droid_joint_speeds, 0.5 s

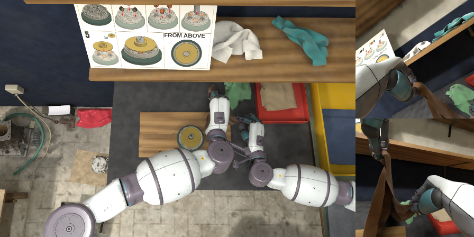R joints 99 21 -99 106 -8 -74 125, 779 163 143, 58 42 -70, 81 -23 54, 0, tips 21 53 154, 33 63 155, 7 63 154. L joints 134 63 -115 123 20 -67 95, 782 292 298, 52 9 -85, -83 -17 -53, 0, tips 21 -49 151, 29 -67 154, 6 -64 153. Torso joints 451. Base. Camera 458 383 1209, 25 5 -97, 19 -98 0

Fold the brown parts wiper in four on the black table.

[0.33, 0.19, -0.03, 0.20, 0.43, 0.14, -0.46, 1.00, 0.000, 0.000, 0.000, 0.000, 0.000, 0.000, 0.000, 0.000, 0.000, 0.12, 0.03, 0.02, 0.06, 0.24, -0.02, -0.06, 1.00, 0.000, 0.000, 0.000, 0.000, 0.000, 0.000, 0.000, 0.000, 0.000, 0.003, 0.000, 0.000, 0.000]
